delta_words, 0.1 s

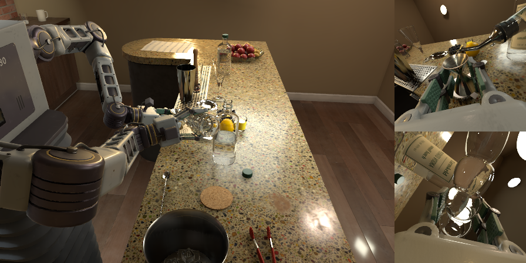R 21 453 792, 93 -9 35, -19 -95 25, 60. L -81 559 996, 88 27 40, 42 0 -91, 38. Camera 644, 1 53 85, 100 -1 0

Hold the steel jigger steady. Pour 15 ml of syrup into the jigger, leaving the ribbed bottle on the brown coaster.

R down 10 near 2 tipaway 3 tipleft 1 close 10 L right 0 close 8
